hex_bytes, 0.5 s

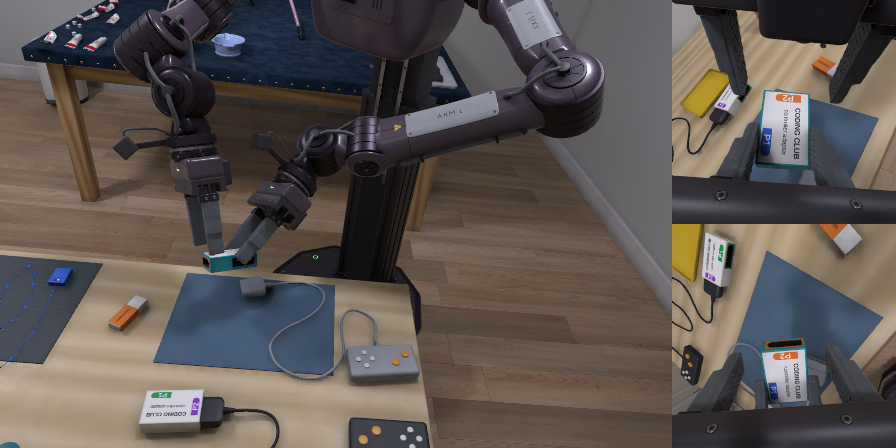R -140 451 533, 19 88 -44, -46 48 75, 74. L -97 474 543, -54 52 -66, -46 48 75, 44. Camera 570, 6 60 80, 99 -11 0

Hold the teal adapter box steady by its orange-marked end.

8007F89457E980B7F66D6800800800800800800B06
